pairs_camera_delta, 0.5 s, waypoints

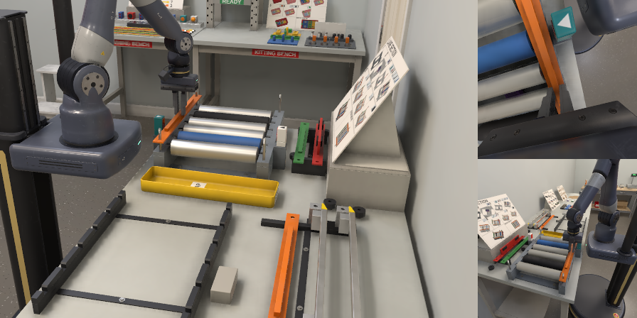R -191 -157 1646, -3 91 42, -98 -10 15, 11. Base. Camera 666, 3 -91 -42

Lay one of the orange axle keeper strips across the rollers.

position x=-1 y=+28 z=+12 grip=-11 | base forward=+0 left=+0 turn_left=+0.0
